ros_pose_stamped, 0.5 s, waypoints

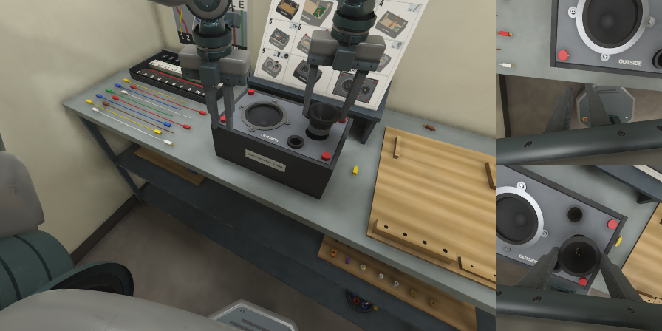R 605 6 998, 0 0 -100, 10 -99 0, 77. L 501 229 980, 0 0 -100, 10 -100 0, 25. Base. Camera 128 27 1322, 60 22 -77, 34 -94 0
right_pose: {position: {x: 0.6048, y: 0.0064, z: 0.9981}, orientation: {x: -0.999, y: -0.052, z: -0.001, w: 0.001}}
right_gripper: {position: 0.0767}
left_pose: {position: {x: 0.5013, y: 0.2289, z: 0.9802}, orientation: {x: 0.999, y: 0.049, z: -0.001, w: 0.000}}
left_gripper: {position: 0.0246}
base: {forward: 0.0000, left: 0.0000, turn_left: 0.000}

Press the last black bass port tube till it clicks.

right_pose: {position: {x: 0.6041, y: 0.0083, z: 0.9841}, orientation: {x: -0.998, y: -0.057, z: 0.002, w: -0.002}}
right_gripper: {position: 0.0667}
left_pose: {position: {x: 0.5013, y: 0.2289, z: 0.9802}, orientation: {x: 0.999, y: 0.041, z: -0.001, w: 0.001}}
base: {forward: 0.0001, left: -0.0006, turn_left: 0.000}
